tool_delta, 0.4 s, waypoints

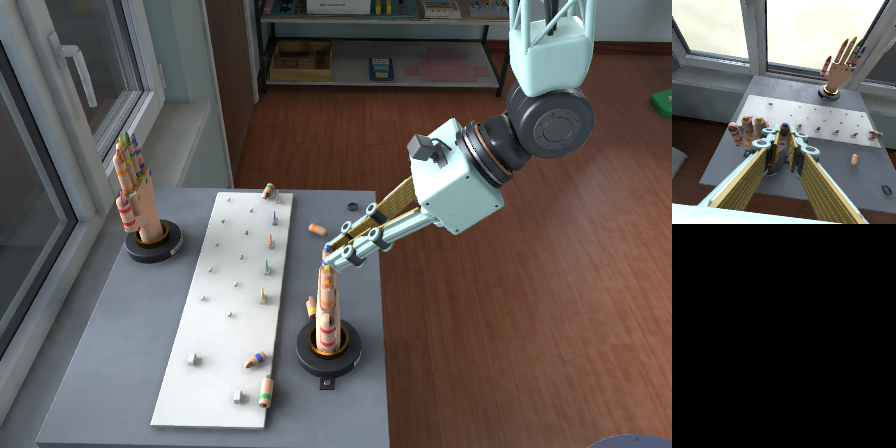R 13 566 559, -71 70 0, 0 0 100, 14. Base. Camera 1544, 0 67 74, 100 -1 0

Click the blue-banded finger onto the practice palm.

R496500503500499500486 B500500500
